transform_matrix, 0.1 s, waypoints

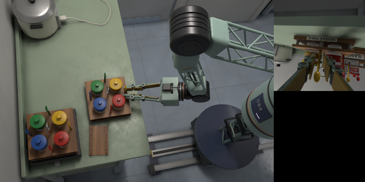R 772 -189 80, 92 -25 -29, 26 97 -1, 25. Camera 966 273 1267, -18 -36 -92, -97 20 12
matrix: -0.281 0.257 0.925 0.772 0.067 0.966 -0.248 -0.189 -0.957 -0.008 -0.288 0.080; gripper: 0.025

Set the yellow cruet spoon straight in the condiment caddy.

matrix: -0.284 0.256 0.924 0.772 0.073 0.967 -0.246 -0.190 -0.956 -0.002 -0.294 0.080
